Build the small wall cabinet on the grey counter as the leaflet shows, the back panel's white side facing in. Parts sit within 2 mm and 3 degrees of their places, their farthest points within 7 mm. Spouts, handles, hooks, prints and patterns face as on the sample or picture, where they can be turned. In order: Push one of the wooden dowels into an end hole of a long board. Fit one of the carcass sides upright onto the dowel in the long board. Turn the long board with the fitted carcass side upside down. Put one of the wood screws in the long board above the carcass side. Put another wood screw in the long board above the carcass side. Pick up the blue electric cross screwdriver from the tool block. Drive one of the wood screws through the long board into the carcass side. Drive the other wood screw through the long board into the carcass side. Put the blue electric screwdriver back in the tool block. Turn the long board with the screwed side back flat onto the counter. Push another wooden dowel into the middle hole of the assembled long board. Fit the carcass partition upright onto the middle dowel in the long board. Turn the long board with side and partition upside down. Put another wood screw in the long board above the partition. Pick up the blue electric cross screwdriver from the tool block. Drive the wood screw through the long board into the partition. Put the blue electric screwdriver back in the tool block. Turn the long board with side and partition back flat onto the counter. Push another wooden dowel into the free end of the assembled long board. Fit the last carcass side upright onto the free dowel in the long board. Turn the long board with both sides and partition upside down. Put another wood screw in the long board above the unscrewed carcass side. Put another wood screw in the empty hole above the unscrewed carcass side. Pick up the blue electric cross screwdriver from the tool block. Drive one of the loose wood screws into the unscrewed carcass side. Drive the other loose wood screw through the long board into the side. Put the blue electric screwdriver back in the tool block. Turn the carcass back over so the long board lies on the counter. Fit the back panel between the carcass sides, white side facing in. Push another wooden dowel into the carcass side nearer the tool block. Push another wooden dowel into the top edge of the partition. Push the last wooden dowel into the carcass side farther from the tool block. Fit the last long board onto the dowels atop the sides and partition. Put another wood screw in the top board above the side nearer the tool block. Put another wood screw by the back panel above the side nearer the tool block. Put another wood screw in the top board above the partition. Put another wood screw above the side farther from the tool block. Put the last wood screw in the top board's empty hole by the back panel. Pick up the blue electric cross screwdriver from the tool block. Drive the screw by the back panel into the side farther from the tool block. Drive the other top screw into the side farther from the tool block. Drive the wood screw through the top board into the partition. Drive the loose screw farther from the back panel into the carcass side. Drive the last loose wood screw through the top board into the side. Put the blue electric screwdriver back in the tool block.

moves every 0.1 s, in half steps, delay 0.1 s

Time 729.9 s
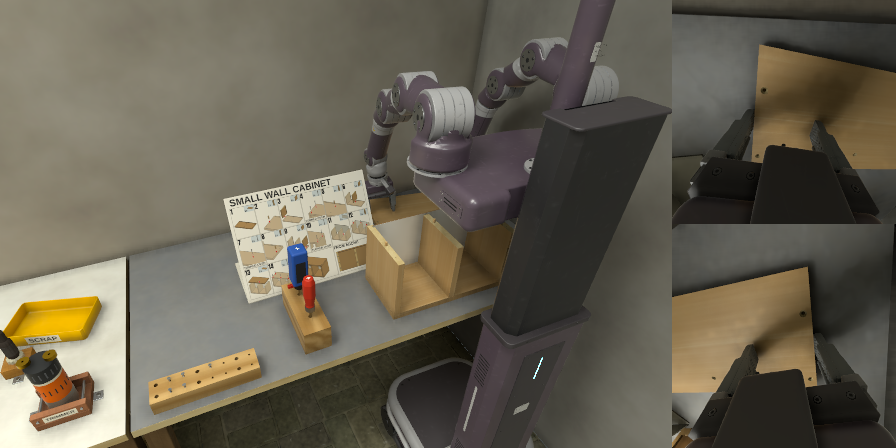C535 R604709587487599497597514522082e621591557 L538711570513599504597487522081e538597529

R484502494 L516502500
hold
hold
R486498495 L515498500
R486494495 L515492500
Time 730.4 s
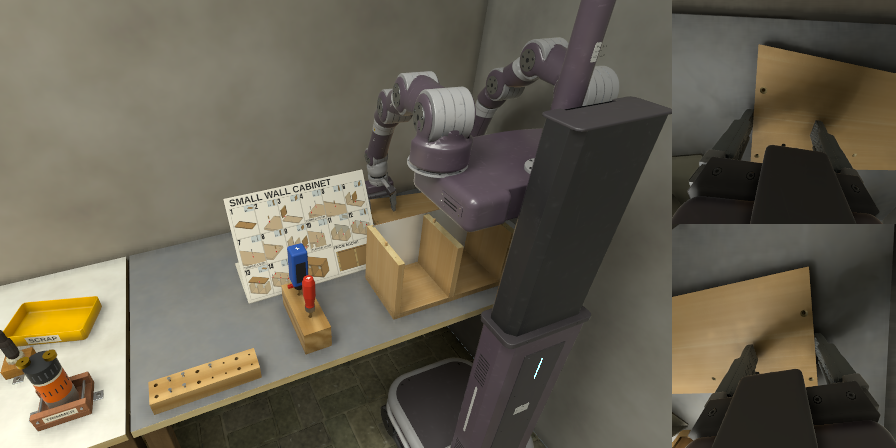C535 R604709587487599498597513522082e621591557 L538711570512599503597487522082e538597529

R486484495 L515484500
R488472495 L515472500
R488462495 L515462500
R488460495 L515458500
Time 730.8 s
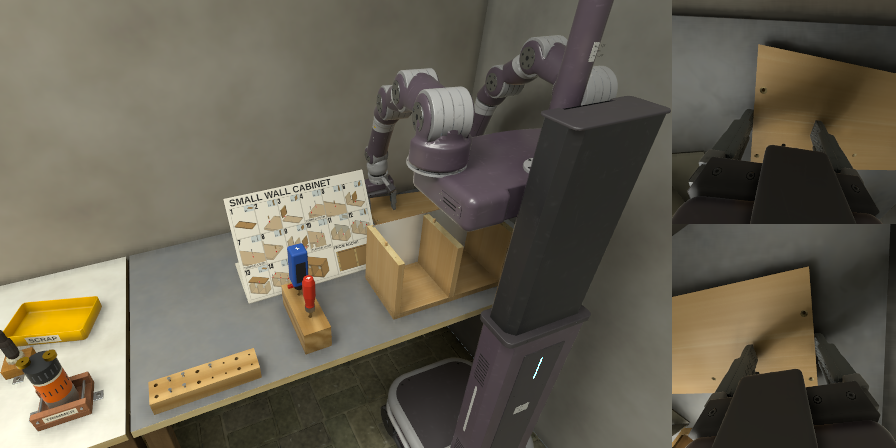C535 R604707587487599498597513522083e621588558 L538708570512599503597487522083e538593529

R488464495 L513464501
R487472497 L513472501
R487484497
hold
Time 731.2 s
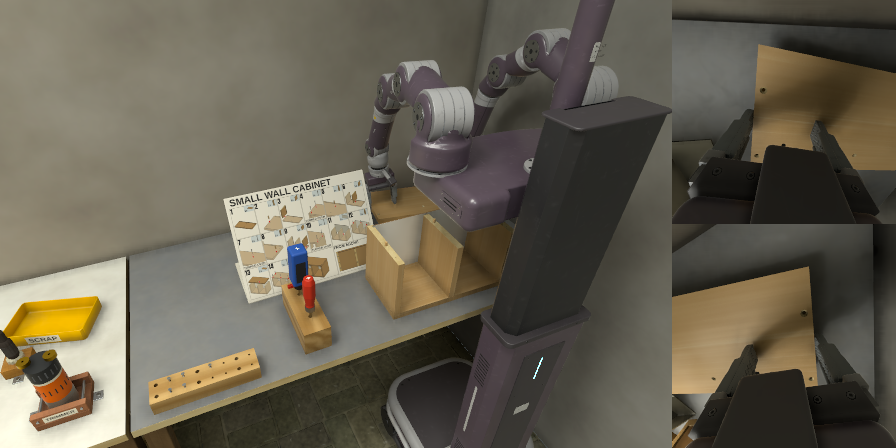C535 R604701587487599498597513522083e621582558 L538702570512599503597488523083e538586530

R488494495 L515494500
hold
hold
R490484492499500502500 L516484496
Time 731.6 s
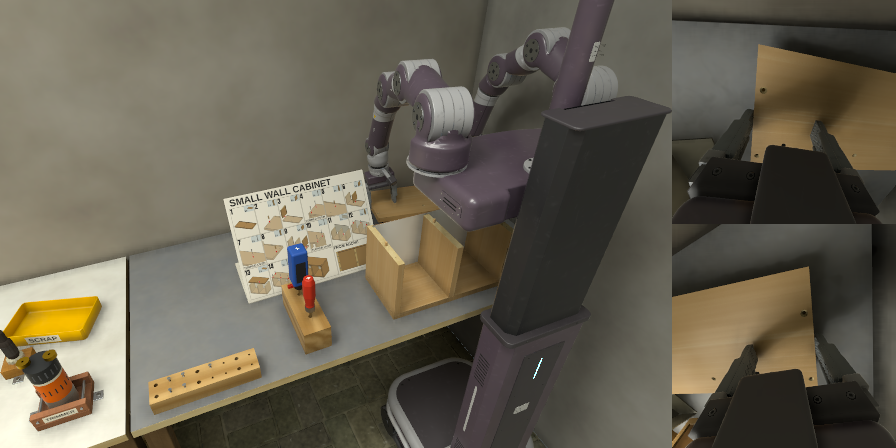C535 R604700587487599497597513522083e621581558 L538702570512599503597488523083e538586530

R491470490499498502500 L518470491501500496500
R493452487 L521452484501498496500
R494436483499496502500 L523436478501498498500
R493430479499496502500 L524428473501496498500
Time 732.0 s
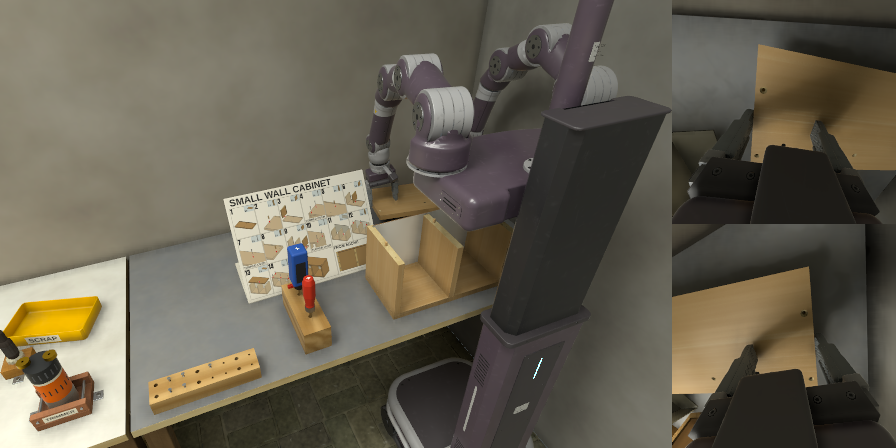C535 R605695586487599497596513524083e621576557 L539697568512599503596488524083e538579530

R495426479499496502500 L526426471501496496500
R495426479499496502500 L524426473501496496500
R493428479499496502500 L524428473501498496500
R493428479497496503500 L524428473501498496500
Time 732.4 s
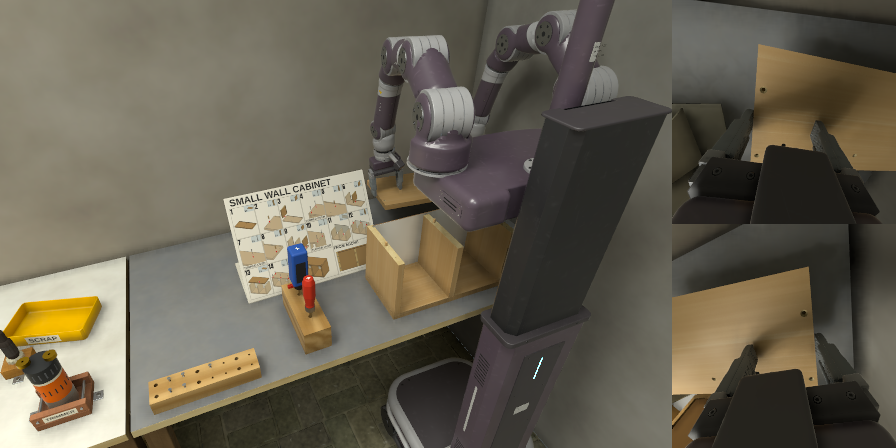C535 R607680582488599497595512527083e622561554 L541682562511599504595488528083e540562528

R495428479497496503500 L524426473501498496500
R495428479499496502500 L524428473501498496500
R494428477499496504500 L526426473501498496500
R494428477497496505500 L524426473501498496500
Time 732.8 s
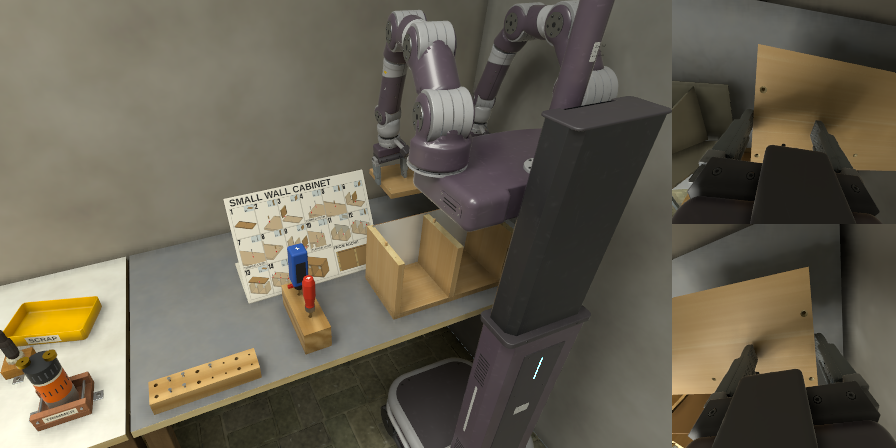C535 R608666579488599497594512531083e624548550 L544667556511599505594488532083e542547523

R494428477497496503500 L525428475501498496500
R495430479 L525430475500498494500
R493434479497498505500e503472481 L523432478501498496500e511442470
R491448482497498505500 L520446482501500496500
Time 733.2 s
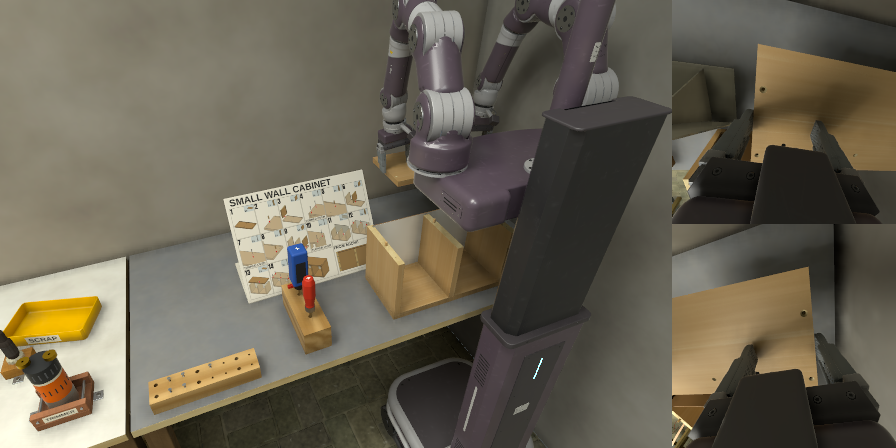C535 R609651575489599496593512535083e626535543 L546653549511599505593488536083e544533515

R492464484499498504500 L518462491
R490482486 L516480498501502496500
L513488503503502495500
hold
